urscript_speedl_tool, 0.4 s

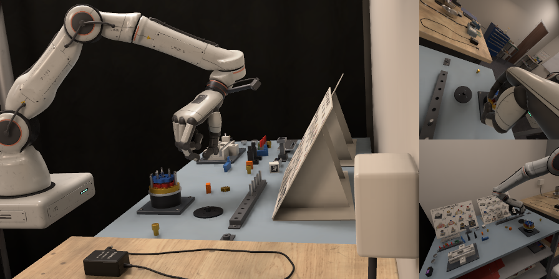R -52 305 1297, -8 99 -7, -73 -11 -68, 3, tips 24 49 155, 25 85 157, 9 61 105, -14 57 94, -30 55 84. Base. Camera 424, -2 19 98, 100 9 0

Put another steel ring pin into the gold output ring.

speedl(in_tool([0.169, -0.133, 0.050, -0.03, 0.01, -0.14]), a=5)
rq_move(251)
set_thumb([0.000, 0.000, 0.000])
set_index([0.000, 0.000, 0.000])
set_middle([0.000, 0.000, 0.000])
set_ring([0.000, 0.000, 0.000])
set_little([0.000, 0.000, 0.000])
set_base([0.000, 0.000, 0.000])
